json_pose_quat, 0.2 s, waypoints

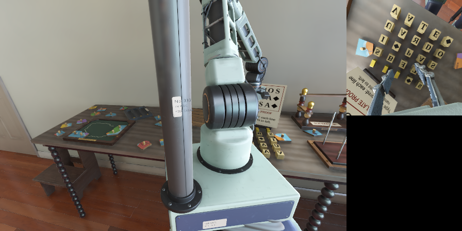R 368 -260 88, 0 0 -100, -39 92 0, 70. Base. Camera -330 155 488, 91 -5 -42, -9 -99 -7
{"arm": {"position": [0.368, -0.260, 0.088], "rotation": [0.001, 0.197, -0.980, -0.002], "gripper": 0.070}, "base": [0.000, 0.000, 0.000]}

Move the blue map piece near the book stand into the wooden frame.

{"arm": {"position": [0.360, -0.321, 0.087], "rotation": [0.001, 0.107, -0.994, 0.003]}}
